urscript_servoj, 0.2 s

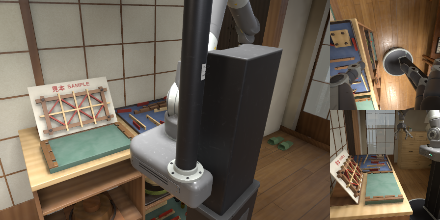R joints 72 17 -9 104 -19 70 101, 139 -495 1074, -4 1 -100, -93 37 4, 98, tips 0 -67 176, 30 125 157, 0 54 178, -30 125 157. Torso joints 778. Base. Camera -345 540 1432, 63 -67 -41, -72 -69 3
servoj([1.2578, 0.2991, -0.1582, 1.8231, -0.3266, 1.2254, 1.7632])
rq_move(92)
set_thumb([0.000, -0.067, 0.176])
set_index([0.030, 0.125, 0.157])
set_middle([0.000, 0.054, 0.178])
set_ring([-0.030, 0.125, 0.157])
set_torso([0.778])
set_base([0.000, 0.000, 0.0000])

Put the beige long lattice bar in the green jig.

servoj([1.2353, 0.3381, -0.0652, 1.7628, -0.3790, 1.2428, 1.5443])
rq_move(124)
set_thumb([0.000, -0.058, 0.176])
set_middle([0.000, 0.042, 0.171])
